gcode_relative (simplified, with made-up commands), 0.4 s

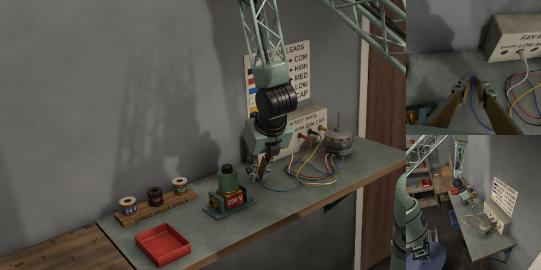R 655 20 28, 47 -14 -87, -28 -96 0, 22. Base. Camera -372 822 697, 80 -48 -37, -54 -83 -10

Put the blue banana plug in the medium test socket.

G91 G1 X0.0 Y0.0 Z0.0 A0.0 B-0.2 C0.0 S11.7
